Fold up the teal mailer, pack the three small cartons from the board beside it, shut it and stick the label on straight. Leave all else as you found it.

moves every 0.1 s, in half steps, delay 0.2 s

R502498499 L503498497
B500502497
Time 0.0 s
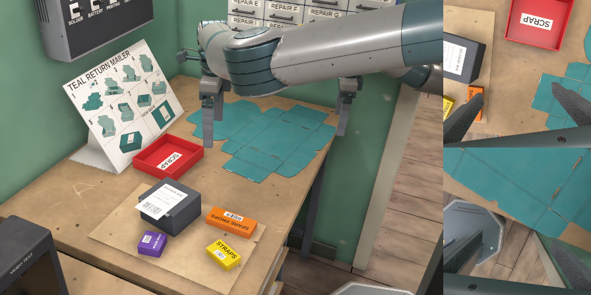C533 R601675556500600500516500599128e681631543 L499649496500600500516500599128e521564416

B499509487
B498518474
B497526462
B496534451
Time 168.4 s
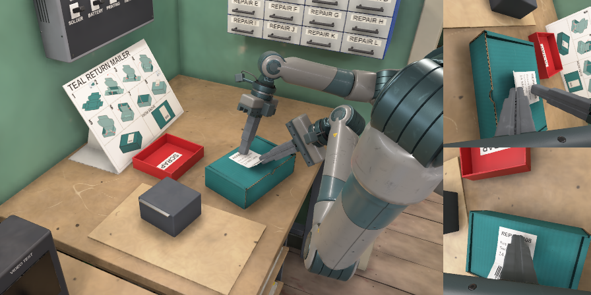C533 R520676511473593474562537569000e621627523 L534673499429564528450426545003e563661404

L523488490e504500502
L539484484e503498503
L547482480e500498506
L539484481e495498507
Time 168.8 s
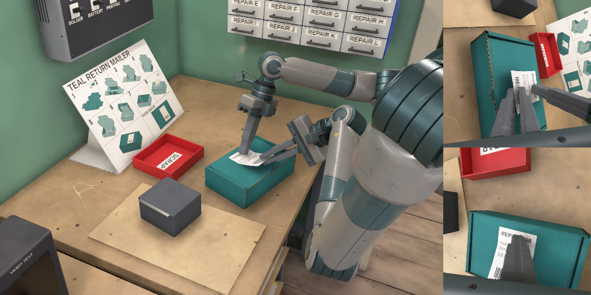C533 R520676511474593474562537569000e621627523 L536672498429565529450426544009e564662404

L525490486
hold
hold
hold
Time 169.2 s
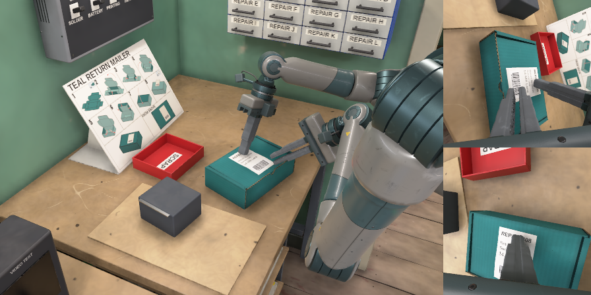C533 R520676511473593474562537569000e621627523 L542669496429565529450425544009e563661404

hold
L476490473e516510473
R500510494 L453480446500500500504e538518446
R500496494 L430470423e556522427
R506482489 L421464415500500500513e560520429
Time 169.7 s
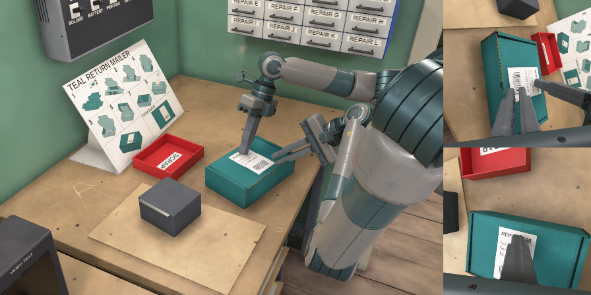C533 R520676511473593474562537569000e621627523 L541669494429565528450426544009e566663401

R526480472e522502510 L416458419e553514443
R547486456 L414454424500500503511e535508458
R547506459 L414450426e501506470
R533524471 L417452432500498503506e487504479
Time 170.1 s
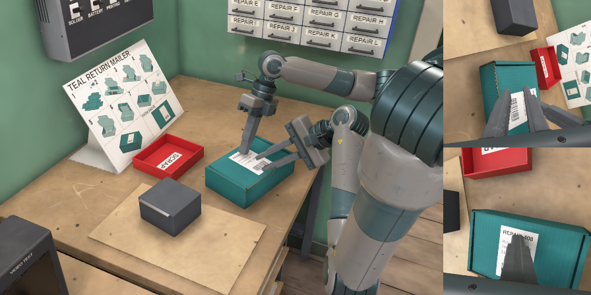C533 R522674509474593474562537569000e624627524 L528663482430566529449426545034e574666390

R515526487 L427458441500498503500e480502486
L441468454
L464478471
R502508496
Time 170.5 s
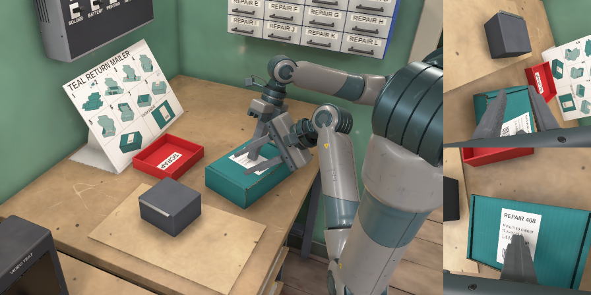C533 R527676505473593474562537569000e628630523 L515656472430565529450426545040e572666387

R503494495
R509480489
R529478472
R548484458
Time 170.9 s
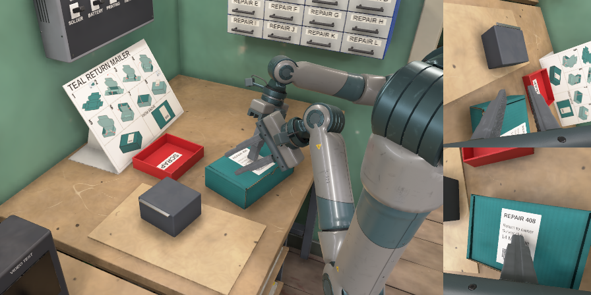C533 R527676504474593474562537569000e628630523 L512654469429565528450426545040e571666387

R547508459
R533526471
R514526485
hold
